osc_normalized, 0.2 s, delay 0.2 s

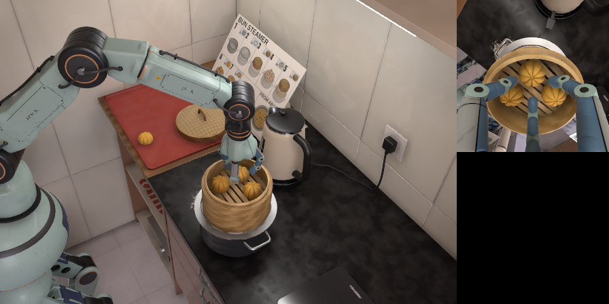R 512 -274 213, 3 3 -100, 26 -96 -2, 47, tips 0 -38 147, 32 19 147, -16 9 143. Base. Camera 38 -1018 1159, 36 61 -70, 86 -51 0

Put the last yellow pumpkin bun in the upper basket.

[-0.039, 0.242, 0.059, 0.007, 0.034, 0.133, 0.34, 0.000, 0.000, 0.000, 0.000, 0.000, 0.000, 0.000, 0.000, 0.000, 0.000, 0.000, 0.000]
